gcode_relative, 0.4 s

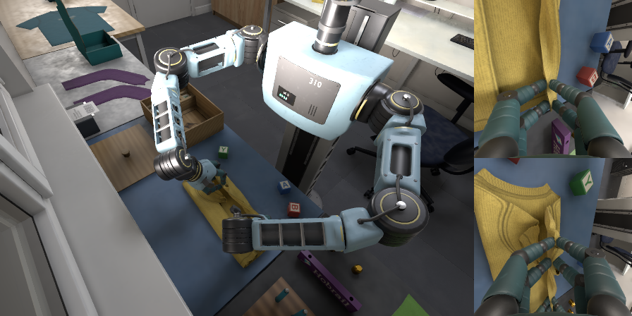R 404 -60 73, -55 7 -83, -83 9 56, 0, tips 18 -4 131, 19 12 131, -19 7 133, -19 -9 132. L 404 155 36, -58 7 -81, -80 9 59, 0, tips 18 0 131, 19 -15 130, -19 -12 130, -19 5 131. Base. Camera 690 259 716, -48 -41 -78, -69 73 4

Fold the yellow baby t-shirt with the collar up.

T1 G91 G1 X12.4 Y-2.6 Z-9.8 A0.1 B3.2 C-0.1 S0.0
T2 G91 G1 X5.3 Y-0.7 Z-2.1 A0.6 B3.5 C0.1 S0.0
